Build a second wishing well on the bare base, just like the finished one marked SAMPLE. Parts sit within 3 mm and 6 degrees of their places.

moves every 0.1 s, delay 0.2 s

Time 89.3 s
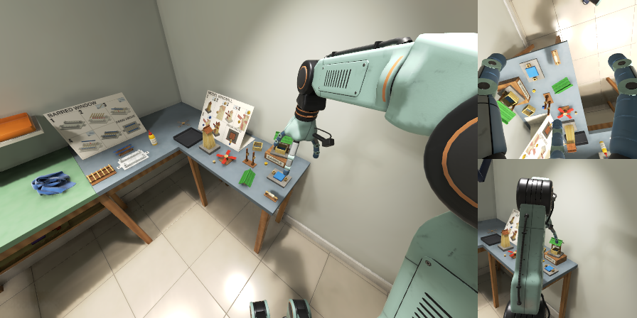C543 R545595354501600500400501495142t500418647i571541647m429541647e549517268

hold
B500501500
B502503499
B504505497
B506508496
B507512494
B509514493
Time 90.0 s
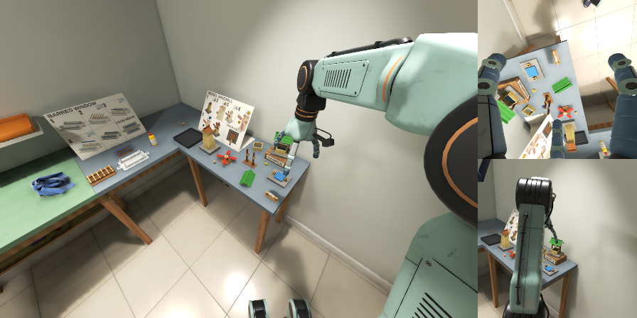C543 R545595354500600501400501495142t500418647i571541647m429541647e549517268

B511516492
B513519491
B514522490
B516524489
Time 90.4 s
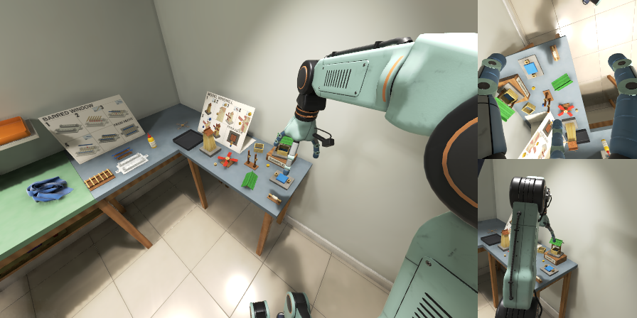C543 R545595354500600501400500495142t500418647i571541647m429541647e548517268

B518526487
B519527486
B520529486
B521531485
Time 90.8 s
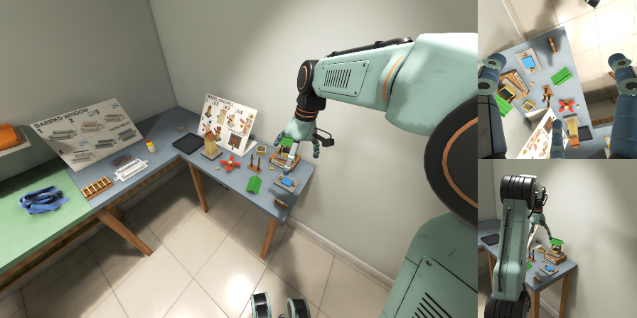C543 R545595354500600501400500495142t500418647i571541647m429541647e548517269

B522533484
B523535483
B524536483
B525537482
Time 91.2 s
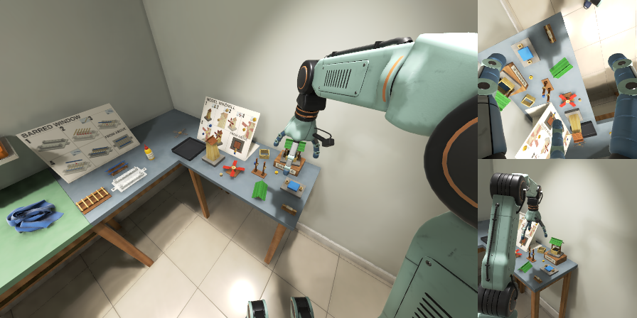C543 R545595354500600501400500495142t500418647i571541647m429541647e547517269

B526537482
B526538481
B526539481
B526539481
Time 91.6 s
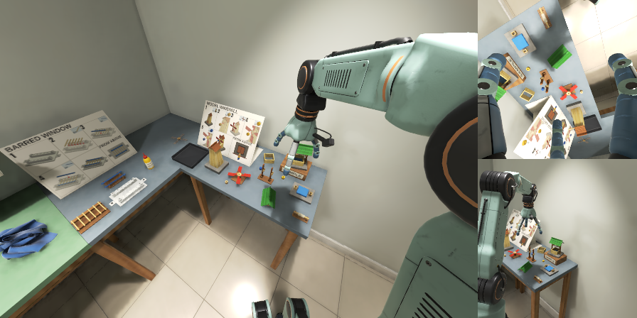C543 R545595354500600501400500495142t500418647i571541647m429541647e547517269

B527539481
B527539481
B526538481
B526538482
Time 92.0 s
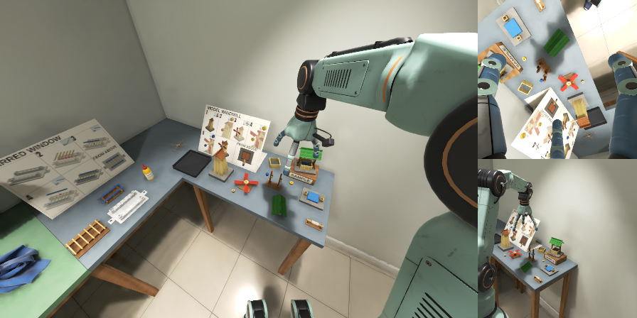C543 R545595354500600501400500495142t500418647i571541647m429541647e547517269

B525538482
B525537482
B524535483
B524534483
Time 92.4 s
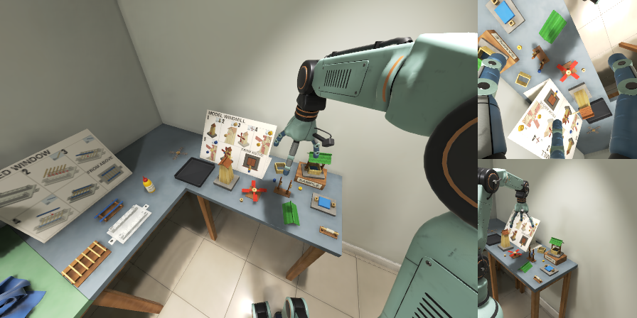C543 R545595354501600500400501495142t500418647i571541647m429541647e548517269

B522533484
B521532485
B520530486
B519528486
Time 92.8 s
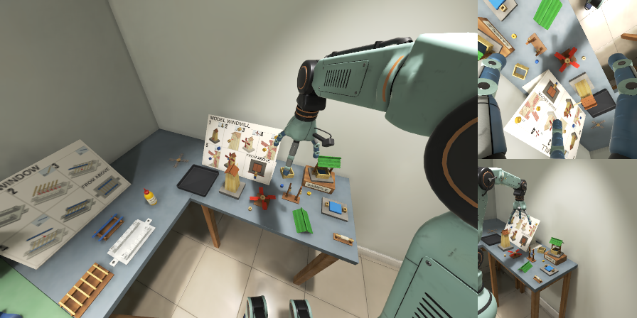C543 R545595354500600500400501495142t500418647i571541647m429541647e548517268

B517525487
B516523489
B514521490
B512519491
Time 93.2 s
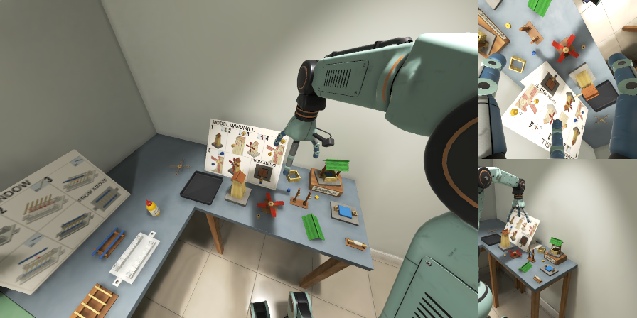C543 R545595354501600500400501495142t500418647i571541647m429541647e549517268

B511516492
B509513493
B507511495
B505509496
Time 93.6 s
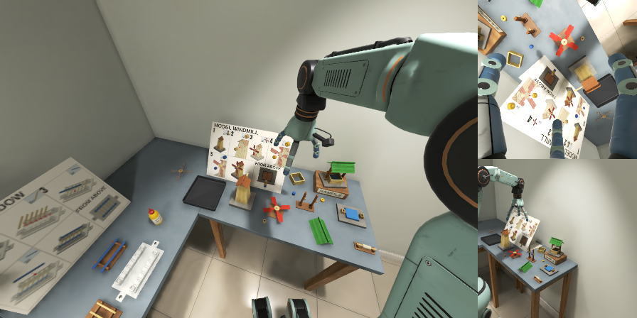C543 R545595354501600500400501495142t500418647i571541647m429541647e549517268

B504506497
hold
hold
hold
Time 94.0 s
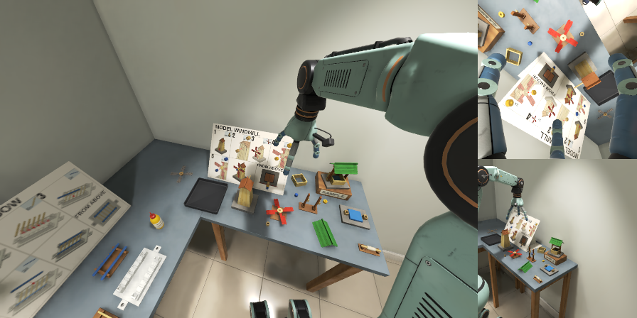C543 R545595354501600500400501495142t500418647i571541647m429541647e550517268

hold
hold
hold
hold
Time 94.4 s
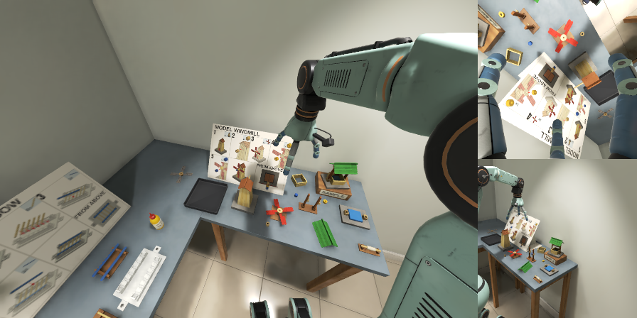C543 R545595354501600501400501495142t500418647i571541647m429541647e549517268

R503504501500505500500t500502500i498499500m502499500
R506509503500511500500t500512500i490494500m510494500
R510514504500518500500i490494500m510494500
R513518505500525500500t500510499i491495499m509495499
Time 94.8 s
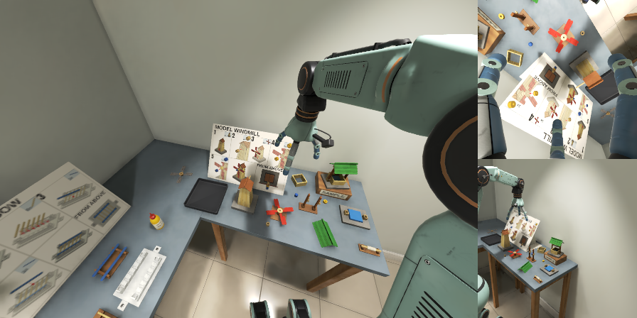C543 R547597354501600500400501503139t500422647i567539647m433539647e550517268

R514520505500530500500t500507499i491495499m509495499
R513520506500533500500t500506500i490495500m510495500
R513519505500534499500t500506500i489494500m511494500
R512518505500534499500t500506500i489494500m511494500
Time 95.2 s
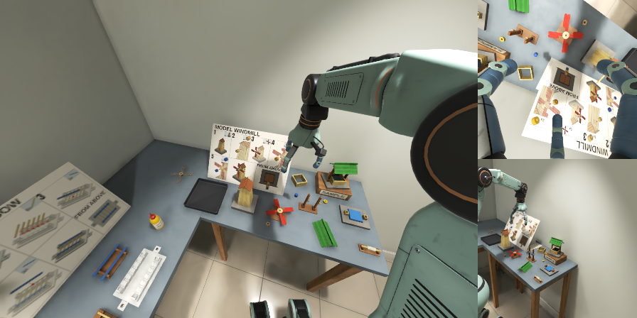C543 R552605357500600500411500545111t500435646i554531646m446531646e551519272

R512516505500535500500t500507500i490494500m510494500
R512516505500536500500t500508500i490494500m510494500
R511516504500536500500t500508500i490494500m510494500
R510515504500535500500t500509500i490494500m510494500
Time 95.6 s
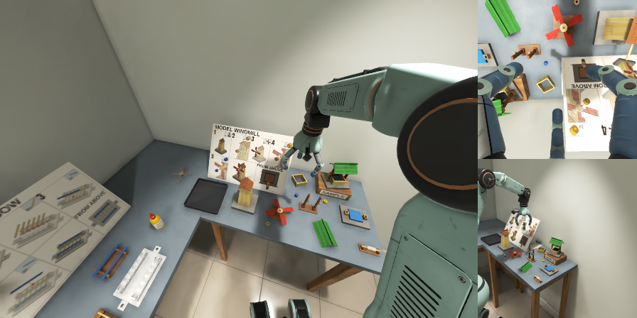C543 R558612359501600500446501584087t500443646i542525647m458525647e552521276

R510514504500535499500t500509500i490494500m510494500
R510514505500536499500t500511500i490494500m510494500
R510515505500535500500t500512500i490494500m510494500
R510514504500535500500t500512500i491495500m509495500
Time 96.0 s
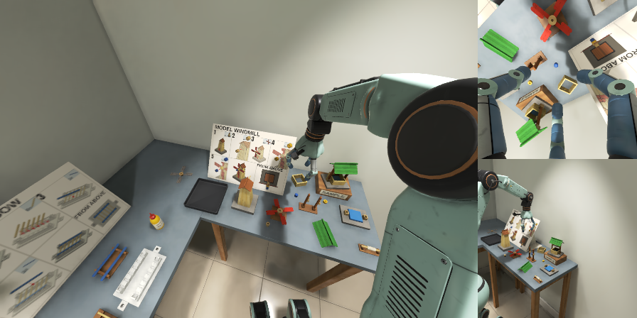C543 R562619361501600499497501600061t500454646i530518647m470518647e554523280

R510514504500536500500t500512500i496497500m504497500
R509514505500536500500t500512500i497498500m503498500
R509514505500536500500t500501500i497498499m503498499
R509514505500536499500t500504499i491495497m509495497
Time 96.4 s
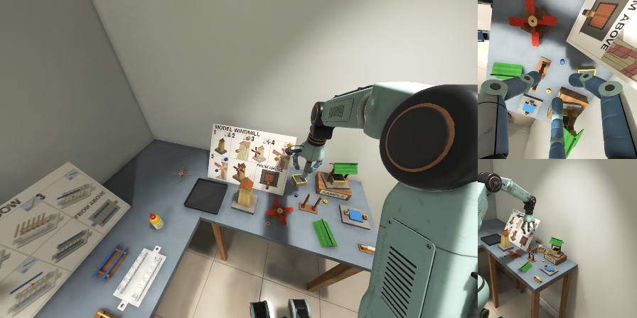C543 R566625363500600499550501587040t500470647i523513647m477513647e556526285

R509514505500536499500i498499499m502499499
R509514505500535500500t500508498i494497498m506497498
R509514505500536500500t500503501i504503502m496503502
R509514506500536500500t500501500i499500500m501500500
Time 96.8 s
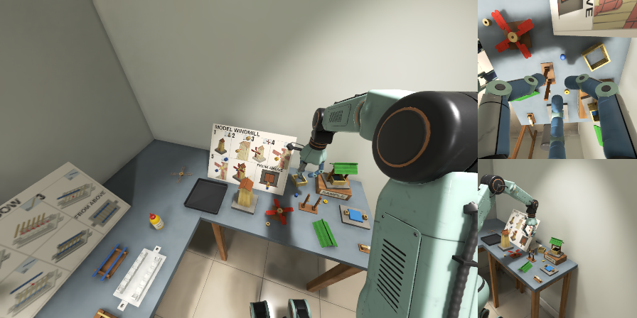C543 R570632365500600499587501549029t500474645i518510645m482510645e557529289

R509515506500536499500t500499502i504503502m496503502
R509515506500535499500t500500501
R508515507500535500500
R508515507500536500500
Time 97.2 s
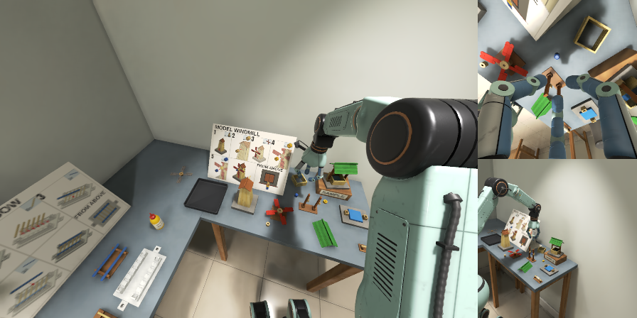C543 R574638367500600499600500496032t500475647i520512646m480512646e560533293

R508516508500536499500i501500500m499500500
R508516509500535499500
R507516511501535500500
R506517512501534500500
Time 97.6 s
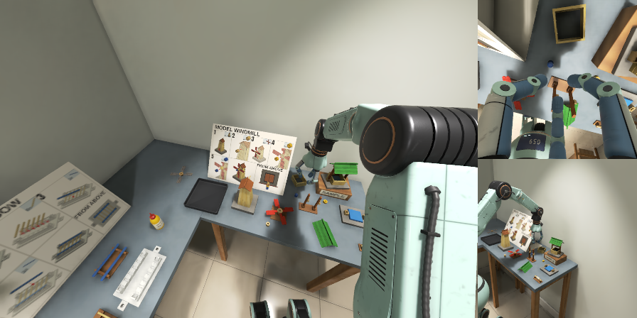C543 R578645371499600499584500445033t500475647i521513647m479513647e562538298

R505518514500534500500
R504519515500533500500
R503520515500531499500
R502519514500526499500
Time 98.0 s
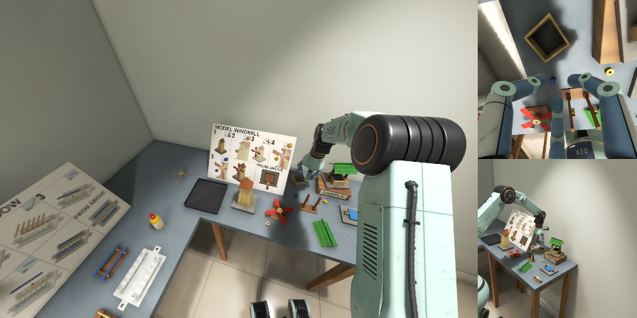C543 R580653377499600500545501411034t500475647i521513647m478513647e564545304

R501518511500517500500
R501515506501508500500
R501509502
hold
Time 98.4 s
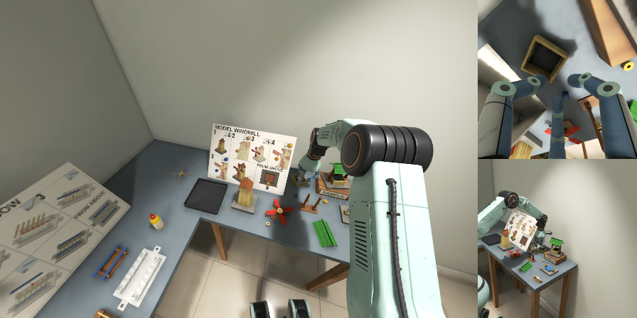C543 R581661381499600500519500402034t500475647i521513647m478513647e565552309

R500500500500500500500
hold
R500501500
R499506500
R499512499500500499500
R499516499
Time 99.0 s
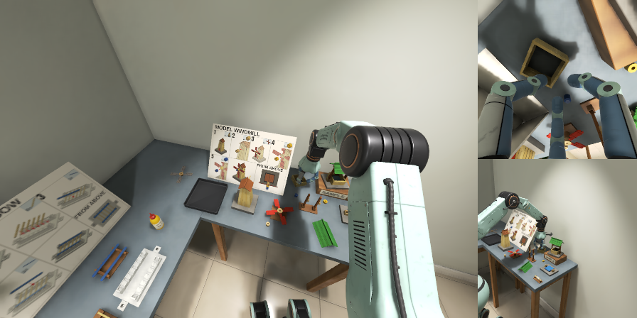C543 R581662382499600500519501402034t500475647i521513647m478513647e565553309

R500517500
R500514500
R500510500
R500505500
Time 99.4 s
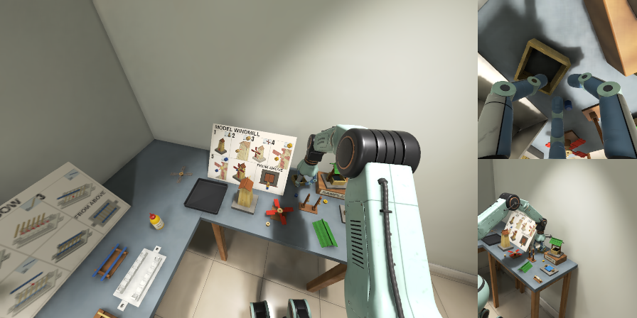C543 R581669381500600500519500402034t500475647i521513647m478513647e565556311

hold
hold
R500500500t500506500i495497500m505497500
hold
Rt500506500
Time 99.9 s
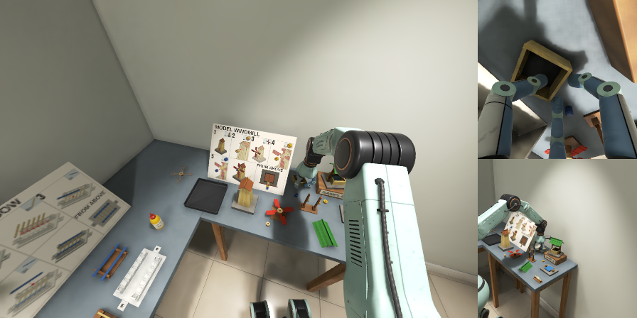C543 R581671381500600500519500402033t500475647i521512647m479512647e565557312

Rt500506500i495497500m505497500
Rt500506500i495497500m505497500
Rt500506500i495497500m505497500
Rt500506500i495497500m505497500
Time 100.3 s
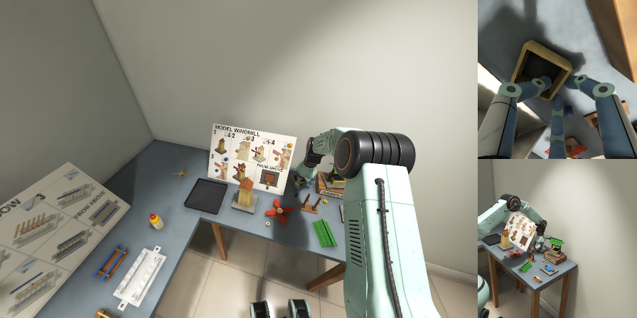C543 R581671381500600500519500402019t500484647i516509647m484509647e565557312

Rt500506500i495497500m505497500
Ri495497499m505497499
Rt500501499i499499499m506496499
Rm506496499
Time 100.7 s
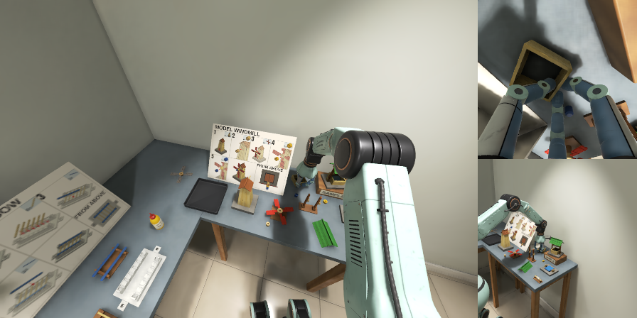C543 R581671381500600500519500402008t500489648i510507648m489507648e565557312

hold
Rt500509497i494495497m505496497
Rt500514494i487492493m509493493
Rt500517491i483489489m514490488
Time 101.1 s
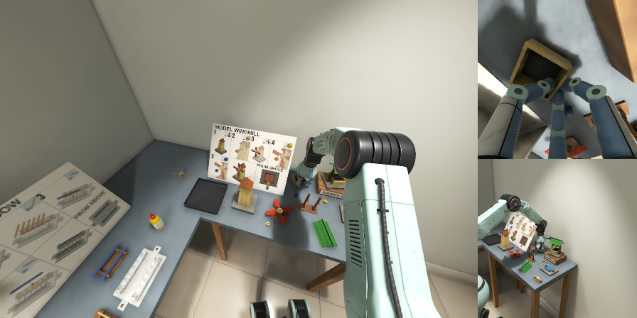C543 R581671381500600500519500402005t500488648i510506647m494505648e565557312

R500499500i486489490
R500494500i487489491m514489489
R500488500500499500500t500514492i488489491
R501482499500494500500m513488490
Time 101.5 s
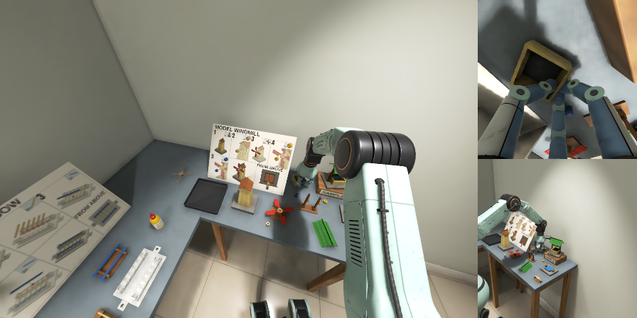C543 R581670381500600500519500402001t500491647i506506645m495506646e565556311

R502477496500488500500
R503472492500481500500
R505470487500474500500
R507471484500470500500
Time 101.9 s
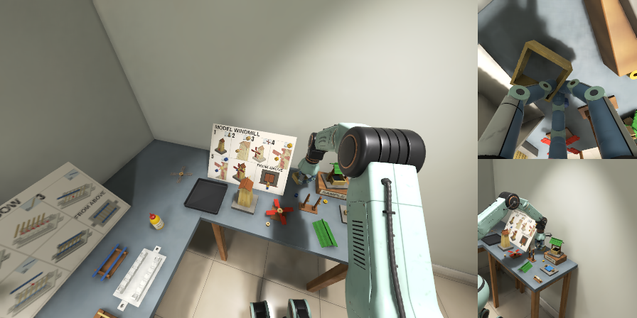C543 R581662380500600501531501405001t500491647i506505645m494505646e564550307

R508474483500469500500
R508475482500468500500t500515492i489489492
R509477482499467500500
R510479482499466500500
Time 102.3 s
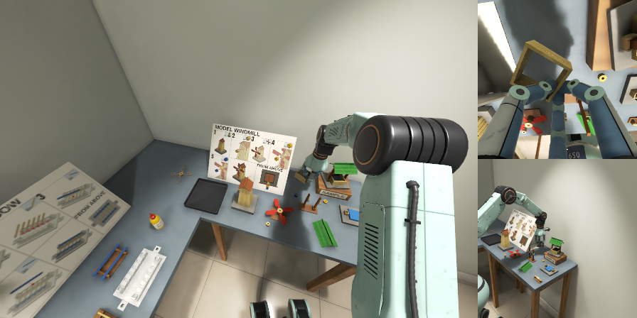C543 R584649373500600501569501428001t500491647i506505645m494505646e565540299

R512482483500467500500
R514485483500467500500m512487490
R516487483499467500500
R518489483499467500500
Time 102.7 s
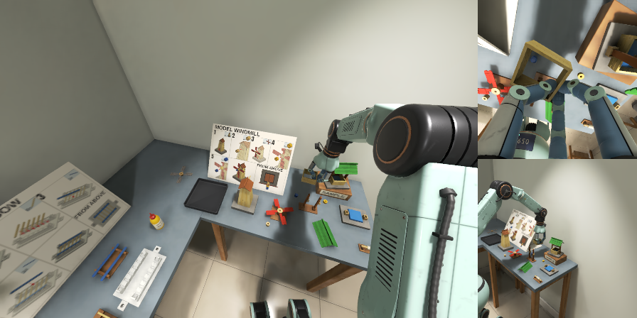C543 R589640366500600501596500471001t500491647i506505645m494505646e566533292

R520492483500466500500
R521495483500466500500i490488492
R522498483500467500500
R523499484500467500500
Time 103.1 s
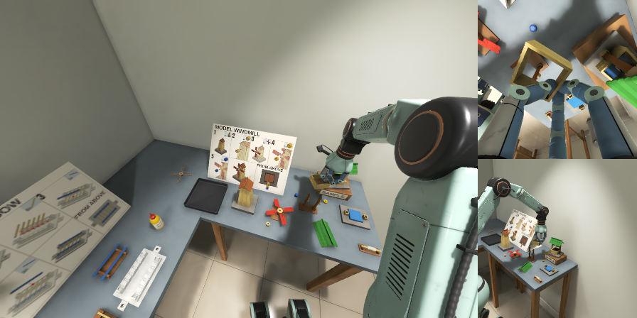C543 R597636358500600501598500521001t500491647i506505645m494505646e568530287

R524501485500467500500
R526503485500467500500
R527506486499468500500
R530510487500469500500
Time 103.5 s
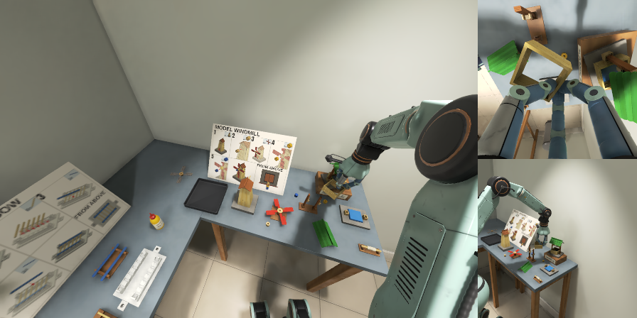C543 R609636350499600500571500570001t500490647i506505645m494505646e572529285

R532514489500471500500t500516491i491488493m511487490
R536522492500476499500
R537529495500484499500
R532536497500492500500
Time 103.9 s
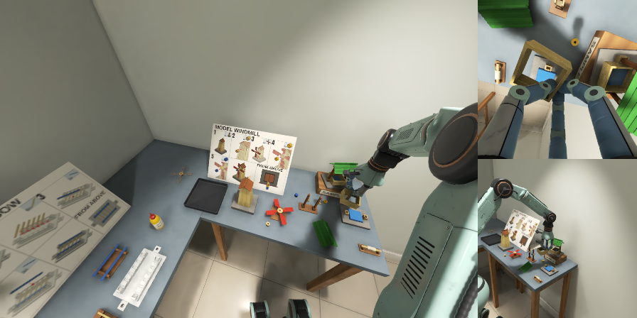C543 R621641346499600500540501592001t500490647i506505645m494505646e579533287

R525540499
R514533500
R505523500
R501511500
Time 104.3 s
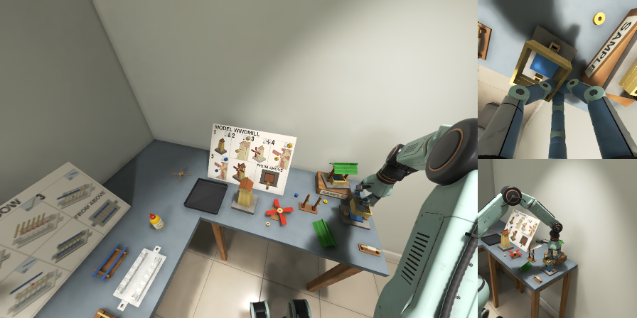C543 R634657344499600499529501596000t500490647i506505645m494505646e589543293

Ri492488493m510487491
hold
hold
R499501500
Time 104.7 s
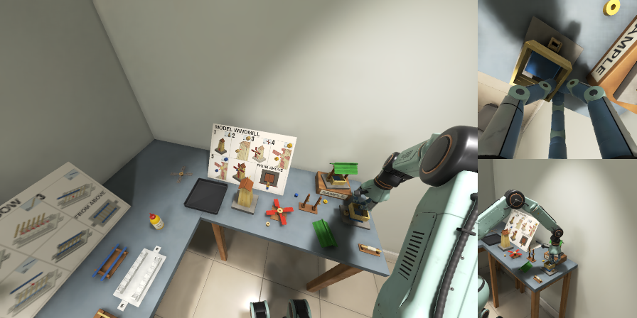C543 R635661344499600500530501596001t500490647i506505645m494505646e589544294

R500503499
R501505499499500500500
R501506500498500500500
R500506501498499501500
R500505501
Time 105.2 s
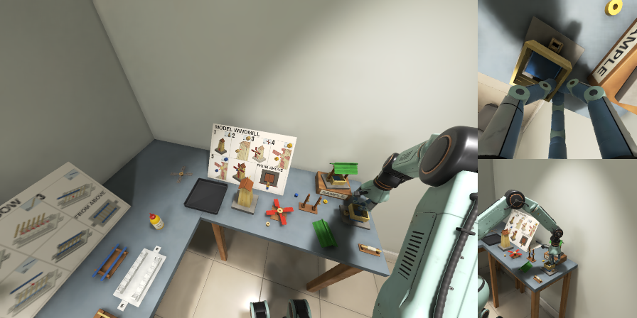C543 R635663344499600499530501596001t500490647i506505645m494505646e590545294

R500506501499500501500i493488494m509486492
R500506501498500501500
R500505501
R500506500499500500500i486491490m514491489
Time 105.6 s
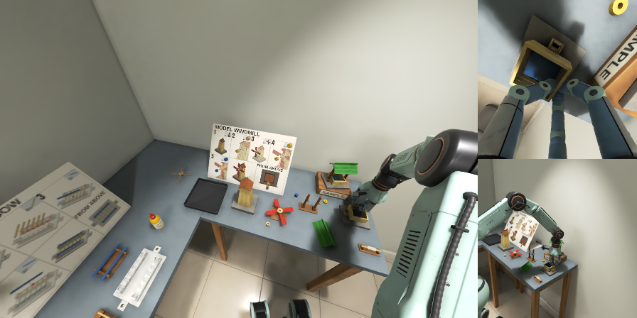C543 R635665345498600496529504596001t500490647i506505646m494504646e591548296

R500505500499500500500
R500502500
hold
Rt500515492m514490490
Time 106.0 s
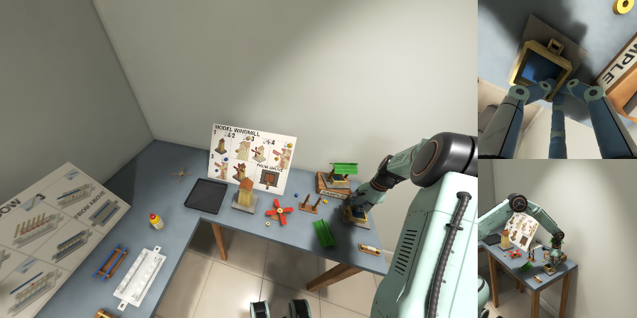C543 R635667345498600495529506596000t500490647i506505645m494505646e592549297

hold
Rt500508497i493495496m507495496
Rt500501500i499500500m501500500
Rt500498500i502501500m498501500
Rt500496499i504502499m497502499
Rt500490499i509504500m491504500
Rt500485499i512505501m488505500
Rt500490500m489505501
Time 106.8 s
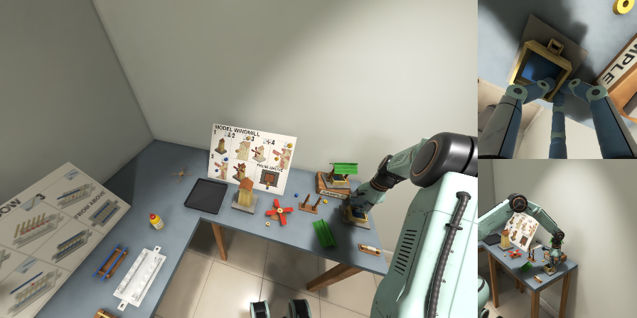C543 R635667345498600495529506596010t500485647i510508645m491508646e592549297

Rt500496500i507503501
hold
Rm498500500
R500495500i501500500
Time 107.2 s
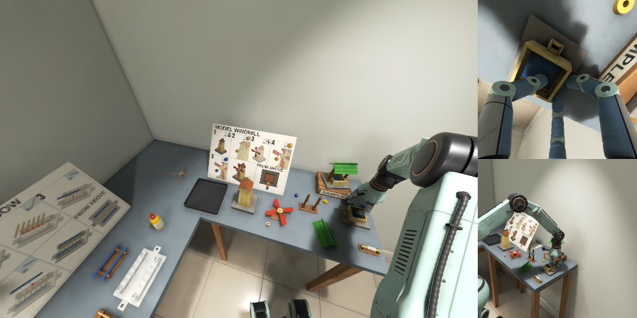C543 R635667345498600495529506596031t500476647i520512647m480512647e592549297

R499486500
R490478500
R474473501
R459472502501500499500
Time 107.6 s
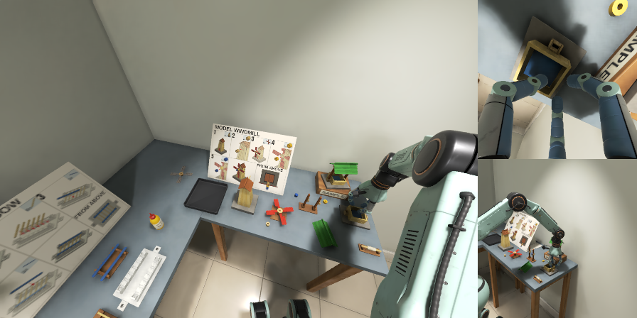C543 R633662345498600495529506596032t500476647i521512647m479512647e589546295

R449474502502500499500
R445475502502500499500
R444476502502500500500
R447478503502501500500
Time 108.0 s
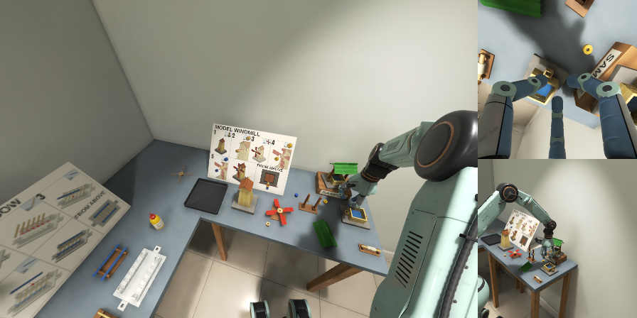C543 R612650346500600498529502596032t500476647i521512647m479512647e575533289

R450480503
R460488502500500500500
R473499501
R486504501
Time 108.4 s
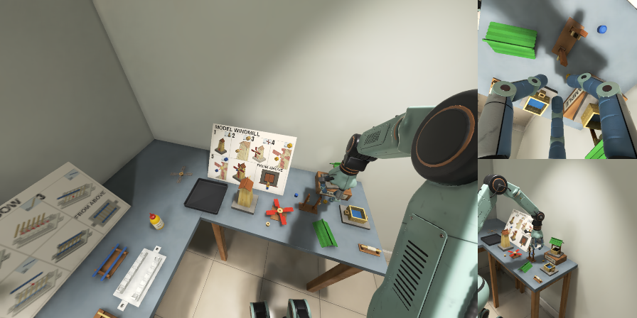C543 R590642347501600500529500596032t500476647i521512647m479512647e564526283

R495502501
hold
hold
hold
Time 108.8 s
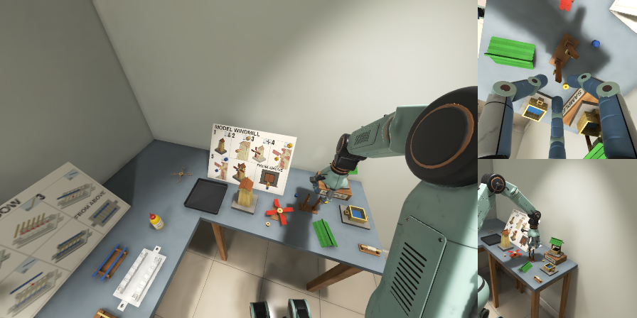C543 R587643347500600500529500596032t500476647i521512647m479512647e563526283

R501508500501500500500t500503499i497498499m503498499
R501515500501499500500t500507497i493496497m507496497
R500518500t500503499i498499499m502499499
R500518501t500499501i501501501m499501501
R500515500i503502502
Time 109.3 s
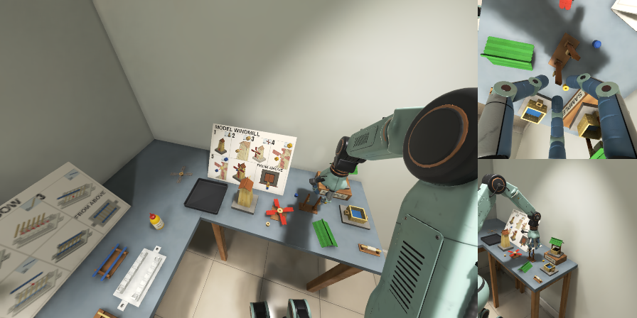C543 R588647347500600500529500596023t500480645i517510645m483510645e564527285

R500511500
R500506500
hold
hold
